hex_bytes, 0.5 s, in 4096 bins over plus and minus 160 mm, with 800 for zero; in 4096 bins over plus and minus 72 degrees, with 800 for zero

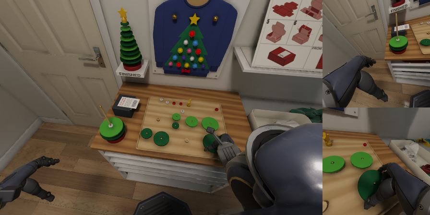R 272 633 293, -21 94 28, 80 0 61, 71, tips 17 -13 123, 16 102 124, 6 44 71, -10 40 64, -21 39 58. L -364 489 100, 24 97 9, 37 0 -93, 96, tips 15 12 123, 21 -106 124, 4 -106 125, -13 -107 122, -28 -104 102. Base. Head -22 50. Camera 656, 0 77 64, 100 0 0

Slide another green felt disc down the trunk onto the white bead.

84280076A8008008006B480080080080080080080A8017CB8028007BD7F780A7DD800800800800800800000800800800800800800800800800800800800800800800800800800800800
